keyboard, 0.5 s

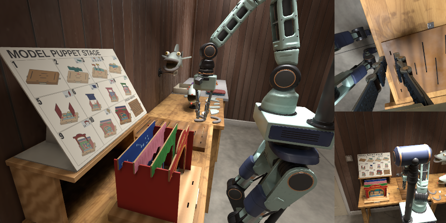R 170 284 788, 0 100 -1, -96 0 28, 20. Base. Camera 448, 1 33 94, 100 -3 0

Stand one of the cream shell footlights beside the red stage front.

> d30 f73 w84
